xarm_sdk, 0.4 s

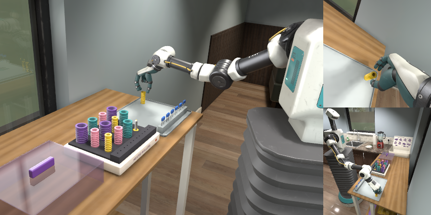R 560 -594 80, 0 0 -100, 90 -44 0, 36, tips 15 21 125, 24 72 125, 6 73 125, -10 40 66, -22 39 60. Base. Camera 352 794 601, 7 -91 -40, -99 -11 7
arm.set_servo_cartesian([559.9, -594.4, 80.3, 180.0, -0.3, 63.9])
arm.set_gripper_position(321)
arm.move_thumb(15.0, 21.3, 124.7)
arm.move_index(23.6, 72.5, 125.2)
arm.move_middle(6.0, 72.6, 125.2)
arm.move_ring(-9.8, 40.3, 66.1)
arm.move_little(-21.6, 39.4, 59.8)
base.move(0.0, 0.0, 0.0)

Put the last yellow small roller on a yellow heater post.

arm.set_servo_cartesian([559.9, -594.1, 58.9, 180.0, -0.3, 63.9])
arm.set_gripper_position(203)
arm.move_thumb(15.1, 29.4, 124.7)
arm.move_index(23.6, 66.6, 125.2)
arm.move_middle(6.0, 65.3, 125.3)
arm.move_ring(-9.8, 40.3, 66.2)
arm.move_little(-21.5, 39.4, 59.9)
base.move(0.0, 0.1, 0.0)
